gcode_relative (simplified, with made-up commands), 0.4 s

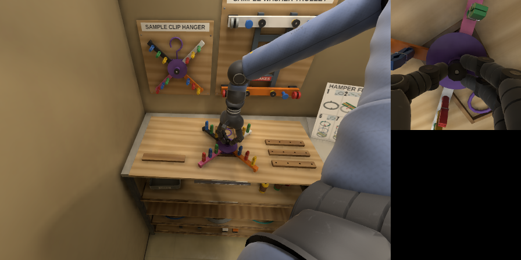R 593 -542 895, 1 0 -100, 94 33 1, 15, tips 0 -21 176, 15 15 178, -15 18 177. Base. Head -32 41. Camera 138 -66 1543, 63 -39 -67, -53 -85 -1

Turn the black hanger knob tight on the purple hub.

G91 G1 X0.3 Y0.2 Z1.3 A0.2 B-0.2 C0.6 S22.5
M100 (thumb) 0.0 -26.4 10.2
M100 (index) 0.0 21.1 7.3
M100 (middle) 0.0 22.3 7.3
